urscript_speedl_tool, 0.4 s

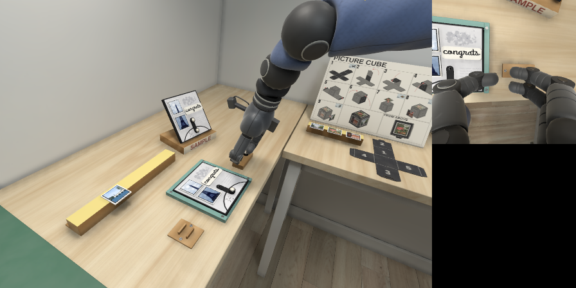R 97 356 537, -16 95 25, 49 -15 86, 18, tips 0 -21 159, 15 19 160, -15 20 160. Base. Camera 415, 4 52 85, 100 -7 0

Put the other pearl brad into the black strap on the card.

speedl(in_tool([0.011, 0.095, 0.046, 0.29, -0.49, -0.01]), a=5)
rq_move(224)
set_thumb([0.000, 0.000, 0.000])
set_index([0.000, 0.000, 0.000])
set_middle([0.000, 0.000, 0.000])
set_base([0.000, 0.000, -0.002])
